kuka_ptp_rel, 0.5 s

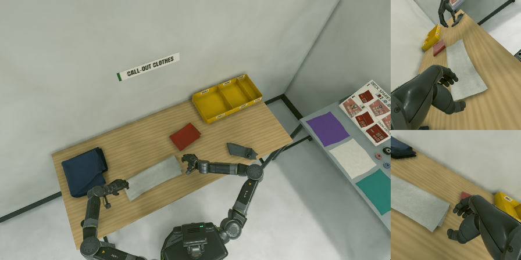R joints 112 56 -118 114 57 -42 75, 525 -191 138, 9 23 -97, 99 7 11, 44, tips 14 18 124, 21 76 125, 4 76 125, -13 77 122, -27 79 109. L joints 97 50 -106 70 138 -61 -74, 552 259 102, 1 -9 -100, -19 98 -9, 54, tips 15 -13 124, 21 -81 125, 4 -81 125, -12 -81 122, -28 -84 109. Torso joints 260. Base. Camera 9 60 1736, 40 -24 -88, -44 -90 4

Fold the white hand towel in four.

R: PTP_REL {A1 -2.23, A2 -6.52, A3 -1.30, A4 0.61, A5 -8.29, A6 -4.54, A7 9.37}
R: GRIP(39.8)
R: SET_thumb({thumb_x 1.1, thumb_y 1.5, thumb_z 0.0})
R: SET_index({index_x -1.0, index_y -0.3, index_z 0.0})
R: SET_middle({middle_x -0.1, middle_y -1.2, middle_z 0.1})
R: SET_ring({ring_x -0.1, ring_y -1.5, ring_z 0.0})
R: SET_little({little_x 0.1, little_y -1.6, little_z 0.0})
L: PTP_REL {A1 0.71, A2 -0.03, A3 -1.03, A4 0.15, A5 0.69, A6 0.27, A7 -0.25}
L: GRIP(53.7)
